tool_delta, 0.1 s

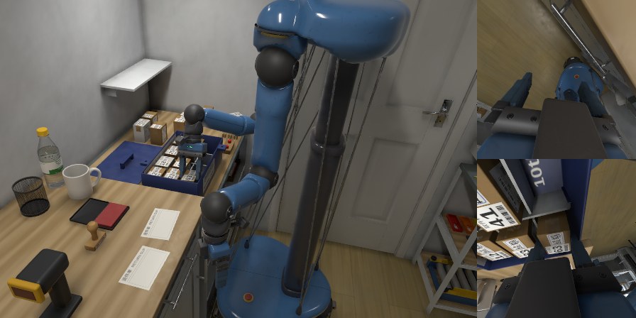R -133 718 1009, -3 91 -40, 98 -6 -21, 52. L -20 758 624, 0 100 0, -38 0 93, 94. Base. Camera 1639, 3 53 85, 100 -6 0

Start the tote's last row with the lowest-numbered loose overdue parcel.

R503499507500500500515 L500500500 B500500500
